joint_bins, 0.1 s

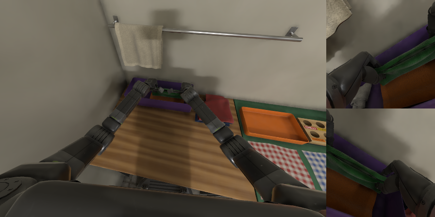R joints 40 10 -42 75 -6 -55 53, 643 -72 857, 34 8 -94, 94 -10 33, 4, tips 16 32 125, 21 51 126, 8 50 126, -13 47 122, -28 88 109. L joints 39 13 -33 72 12 -45 28, 662 110 858, 32 -14 -94, -94 9 -33, 2, tips 15 -33 125, 21 -51 126, 1 -50 127, -13 -48 122, -28 -49 109. Torso joints 334. Base. Head 5 52. Camera 75 7 1417, 60 5 -80, 9 -100 0

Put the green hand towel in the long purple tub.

131 127 128 125 138 122 122 0 128 128 128 128 128 128 128 128 128 128 128 128 128 128 128 130 127 128 125 132 122 126 0 128 128 128 128 128 128 128 128 128 128 128 128 128 128 128 128 128 128 128 128 128
